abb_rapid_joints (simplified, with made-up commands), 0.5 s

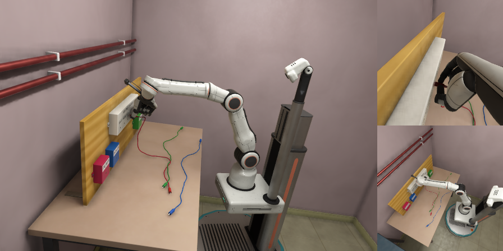R joints -2 19 70 -75 102 89, 703 -144 241, 40 -13 -90, -32 -95 0, 0, tips 21 52 154, 26 78 157, 9 64 88, -14 62 79, -31 60 72. Torso joints 310. Base. Camera 655 1225 757, -18 -91 -37, -98 15 12
MoveAbsJ [-2.3,19.1,69.8,-75.1,102.3,89.3], v10, fine, tool0;
g_MoveTo 0.0;
Set_thumb [20.8,51.6,154.4];
Set_index [26.4,77.9,157.0];
Set_middle [9.2,64.3,88.4];
Set_ring [-14.4,61.7,78.8];
Set_little [-31.5,59.8,71.6];
Set_torso [310.4];
Set_base [0.0,0.0,0.0];

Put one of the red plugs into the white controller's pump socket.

MoveAbsJ [-2.3,19.0,69.9,-75.0,102.3,89.3], v10, fine, tool0;
Set_thumb [21.3,51.3,154.5];
Set_index [27.0,76.9,156.5];
Set_middle [9.2,64.3,86.9];
Set_ring [-14.3,61.4,78.6];
Set_little [-31.6,60.5,70.9];
Set_base [-0.4,0.0,0.0];
